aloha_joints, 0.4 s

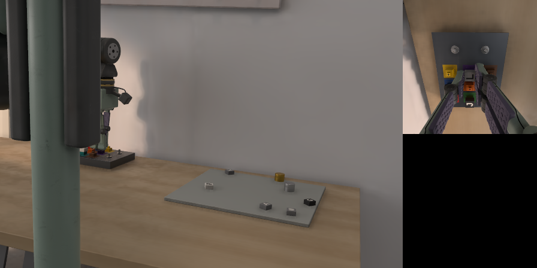R joints -57 96 95 70 83 87 80, 811 237 775, 0 0 -100, -100 4 0, 17. Torso joints 581. Base. Camera -241 -390 1027, 94 30 -18, 32 -95 6
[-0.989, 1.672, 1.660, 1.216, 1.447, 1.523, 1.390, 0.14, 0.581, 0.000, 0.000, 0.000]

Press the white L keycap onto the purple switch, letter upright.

[-0.987, 1.653, 1.673, 1.212, 1.459, 1.506, 1.392, 0.00, 0.581, 0.000, 0.000, 0.000]
